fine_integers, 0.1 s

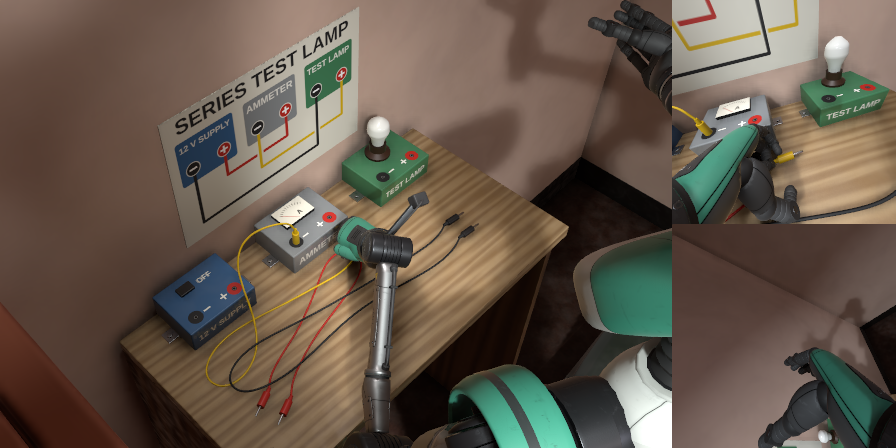R 511 -149 504, 86 50 13, 51 -80 -32, 96, tips 15 -12 123, 21 106 124, 4 106 125, -13 107 122, -28 104 102. L 608 157 8, 23 -37 -90, -86 -50 -2, 30, tips 15 -14 111, 16 -75 110, 6 -44 74, -10 -41 66, -21 -39 59. Base. Camera -261 510 1153, 62 -20 -76, -32 -95 -1
51060,-14909,50431,-17386,-1720,-18043,9600,1492,-1202,12307,2112,10565,12424,394,10633,12532,-1256,10668,12163,-2816,10436,10223,60845,15678,801,24884,-14396,5798,3045,1532,-1402,11073,1614,-7501,11027,609,-4391,7396,-970,-4054,6579,-2108,-3911,5949,0,0,0

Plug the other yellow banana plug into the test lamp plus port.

51290,-14792,50348,-17410,-1723,-18023,9600,1492,-1200,12307,2112,10562,12425,393,10631,12533,-1256,10666,12164,-2816,10434,10224,61209,15855,63,24794,-14390,5580,1871,1732,-2401,10673,1714,-6801,10827,610,-4393,7406,-971,-4052,6583,-2082,-3916,5960,4,4,3
